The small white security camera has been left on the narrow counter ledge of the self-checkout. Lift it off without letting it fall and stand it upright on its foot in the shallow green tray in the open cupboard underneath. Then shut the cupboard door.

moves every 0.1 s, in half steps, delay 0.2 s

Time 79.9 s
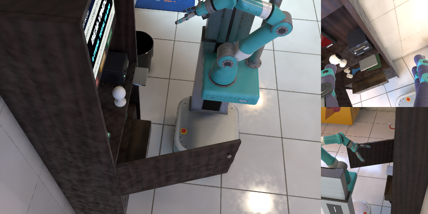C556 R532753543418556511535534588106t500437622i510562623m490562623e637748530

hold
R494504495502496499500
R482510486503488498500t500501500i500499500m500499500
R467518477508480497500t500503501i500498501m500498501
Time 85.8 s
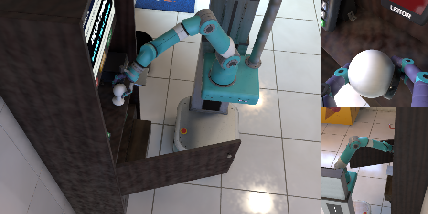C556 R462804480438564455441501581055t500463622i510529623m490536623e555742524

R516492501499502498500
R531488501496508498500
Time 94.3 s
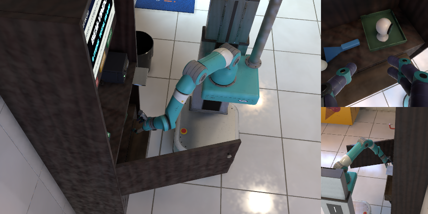C556 R482865471435568533545500589041t500468622i510523624m490524623e545778485

R556434432502492503500t500512500i500495500m500494500
R555432433501492504500t500506498i500493498m500493498
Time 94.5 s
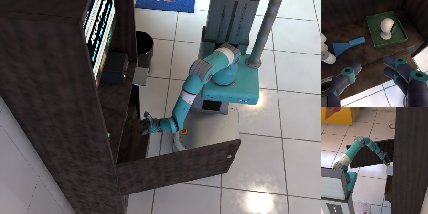C556 R488859464432567532542500591029t500475622i510518624m490519624e551773482

R554434436500490503500t500503500i500497500m500497500
R555432433500490503500t500505499i500496499m500496499
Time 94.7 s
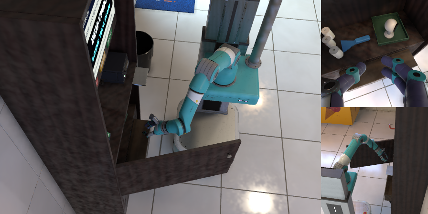C556 R494852457431566530540500592019t500482622i510516623m490515623e557770481

R554432432500490503500t500512496i500492497m500492497
R554436432498488501500t500501500i500499500m500499500
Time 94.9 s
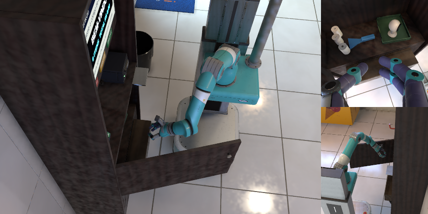C556 R500845450429565527536501593015t500483622i510513623m490513623e562766480

R555438433498488501500i500503501m500503501
R556438432498488501500m500505502
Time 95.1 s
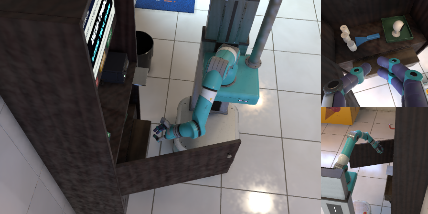C556 R505838443427564524533501594004t500490620i510509621m490509621e567764479

R557444429500488503500t500498501
R559452425498486501500
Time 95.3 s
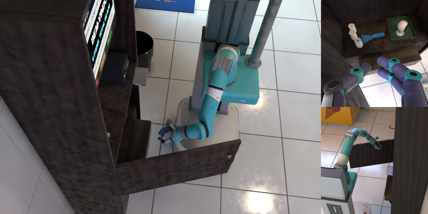C556 R511831436426564520528502596010t500487621i510511623m490511623e571763479

R562460423498486501500
R568474421497486502500
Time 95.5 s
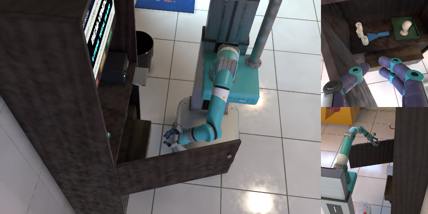C556 R517825428425564517524503597013t500486622i510513623m490513623e575763478

R572488420497484502500
R573508424497486502500
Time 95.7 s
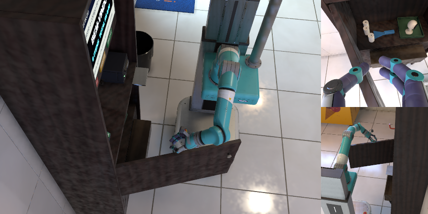C556 R524821420424564513519503598013t500485622i510513623m490513623e578765475

R572526430497488502500
R563546447497492502500
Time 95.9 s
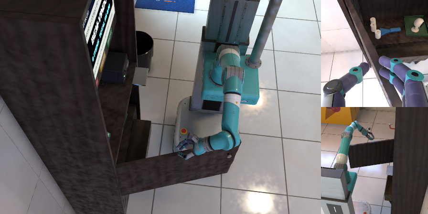C556 R532820412423563508514505599013t500485622i510513623m490513623e582769472

R552560466
R539562485
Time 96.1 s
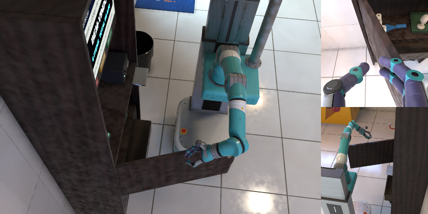C556 R539824405422563505510505599013t500485622i510513623m490513623e586776468

R529558495
R521548501500502500500
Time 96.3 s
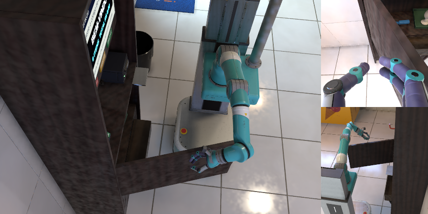C556 R544831402422562504509506599013t500485622i510513623m490513623e589782465

R515536504
R507520502500502500500
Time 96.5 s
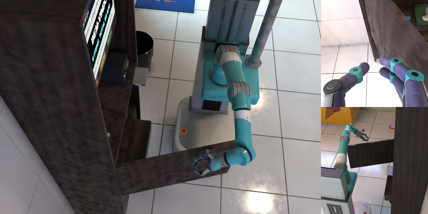C556 R547836402422562504510506599013t500485622i510513623m490513623e591785464

R501506502
hold
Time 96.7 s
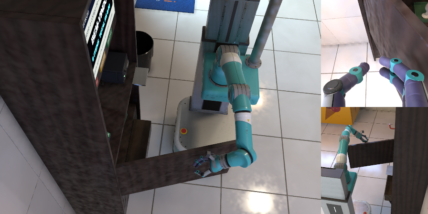C556 R549839402422562504510506599013t500485622i510513623m490513623e592788463

hold
R496506515502504499500
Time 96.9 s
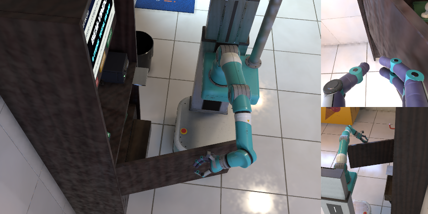C556 R548840402422562505511506599013t500485622i510513623m490513623e592788463

R495512529502508499500
R492512536502510499500
